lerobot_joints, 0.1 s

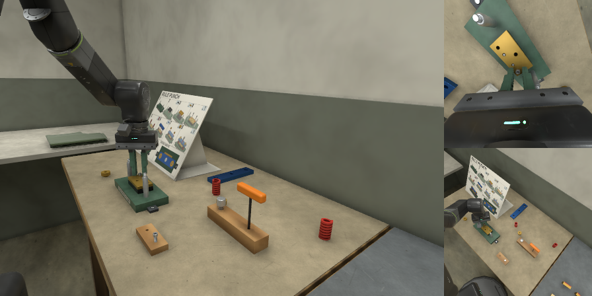R joints -59 46 82 0 53 169, 390 421 59, 0 0 -100, -94 34 0, 18. Torso joints 485. Base. Camera 330 -331 342, 38 88 -28, 92 -39 2
{"j1.pos": -58.9, "j2.pos": 45.7, "j3.pos": 81.6, "j4.pos": -0.1, "j5.pos": 52.6, "j6.pos": 169.0, "grip.pos": 16, "t1.pos": 485.2, "forward.pos": 0.0, "left.pos": 0.0, "turn_left.pos": 0.0}

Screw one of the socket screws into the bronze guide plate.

{"j1.pos": -58.9, "j2.pos": 45.8, "j3.pos": 81.5, "j4.pos": -0.1, "j5.pos": 52.8, "j6.pos": 165.7, "grip.pos": 22, "t1.pos": 485.2, "forward.pos": 0.1, "left.pos": -0.1, "turn_left.pos": 0.0}
